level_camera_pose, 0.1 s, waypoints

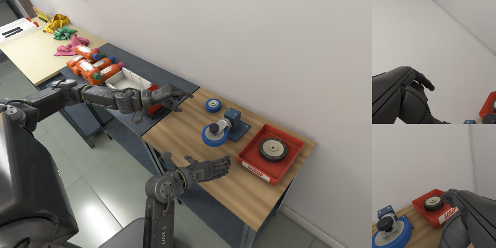R -20 604 374, 17 54 82, 98 -7 -16, 81, tips 13 -29 91, 18 107 92, 3 108 93, -10 108 90, -25 103 72. L -81 509 540, 76 65 6, -64 76 -5, 41, tips 13 -3 104, 12 -76 105, 5 -37 63, -8 -34 55, -18 -33 50. Base. Camera 741, -11 75 65, 99 15 0
R495651344517554582598493484081t500500500i500500500m500500500r500500500l500500500 L480627385576565506436576495041t500500500i500500500m500500500r500500500l500500500 B500500500

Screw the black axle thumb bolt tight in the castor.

done
